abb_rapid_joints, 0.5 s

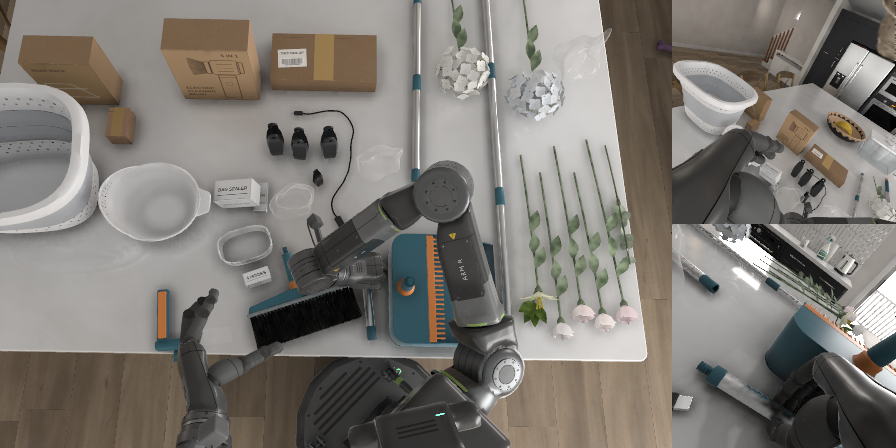R joints 124 26 -129 115 -63 99 22, 335 -228 936, 2 -14 -99, -61 -79 10, 14, tips 16 31 124, 21 60 126, 4 60 125, -12 59 122, -28 57 110. L joints 118 37 -43 112 90 -89 115, 349 39 1385, 11 -86 -50, -99 -15 4, 96, tips 15 12 123, 21 -106 124, 4 -106 125, -13 -107 122, -28 -104 102. Torso joints 259. Camera 202 10 2171, 19 -20 -96, -70 -72 1
T_ROB_R: MoveAbsJ [123.7,26.2,-129.5,115.5,-62.6,99.4,22.1], vmax, fine, tool0;
T_ROB_R: g_MoveTo 13.7;
T_ROB_R: Set_thumb [15.9,31.0,124.3];
T_ROB_R: Set_index [21.1,59.5,125.5];
T_ROB_R: Set_middle [4.1,59.9,125.2];
T_ROB_R: Set_ring [-12.3,59.3,122.1];
T_ROB_R: Set_little [-27.6,57.0,109.5];
T_ROB_L: MoveAbsJ [118.2,37.2,-42.5,111.7,89.7,-88.9,115.4], vmax, fine, tool0;
T_ROB_L: g_MoveTo 96.0;
T_ROB_L: Set_thumb [15.0,12.0,123.1];
T_ROB_L: Set_index [21.1,-105.6,124.2];
T_ROB_L: Set_middle [4.0,-106.2,125.3];
T_ROB_L: Set_ring [-12.6,-106.9,121.5];
T_ROB_L: Set_little [-28.2,-104.4,102.2];
Set_torso [259.4];

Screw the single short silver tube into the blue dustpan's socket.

T_ROB_R: MoveAbsJ [125.9,26.8,-128.2,115.4,-60.6,101.7,21.3], vmax, fine, tool0;
T_ROB_R: g_MoveTo 0.1;
T_ROB_R: Set_thumb [16.6,50.7,117.8];
T_ROB_R: Set_index [20.4,48.8,121.7];
T_ROB_R: Set_middle [4.3,55.2,123.2];
T_ROB_R: Set_ring [-12.4,55.6,120.2];
T_ROB_R: Set_little [-27.7,56.9,109.5];
